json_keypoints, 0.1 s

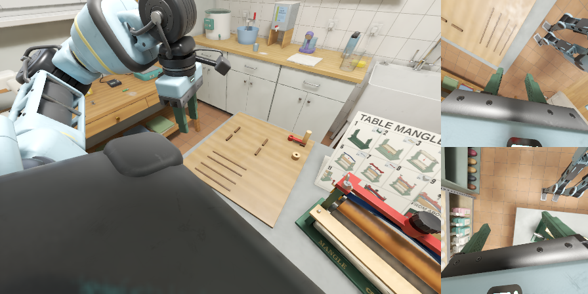R 396 -434 302, -33 -13 -93, -41 91 2, 110. L 307 344 327, 0 0 -100, -89 -46 0, 47. Base. Head 45 46. Camera 126 56 575, 50 49 -72, 70 -71 0
{"right": {"points": [435.9, -418.2, 414.1, 423.0, -492.7, 300.5, 369.2, -374.4, 303.4]}, "left": {"points": [306.4, 344.4, 447.4, 276.7, 328.6, 327.5, 336.3, 359.5, 327.4]}, "base": [0.0, 0.0, 0.000], "head": [0.777, 0.800]}

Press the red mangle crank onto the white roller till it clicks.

{"right": {"points": [435.0, -417.8, 414.5, 422.3, -492.4, 300.9, 368.6, -374.0, 303.7]}, "left": {"points": [305.9, 344.8, 447.4, 276.1, 329.0, 327.5, 335.7, 359.8, 327.4]}, "base": [5.5, 6.8, 0.129], "head": [0.775, 0.800]}
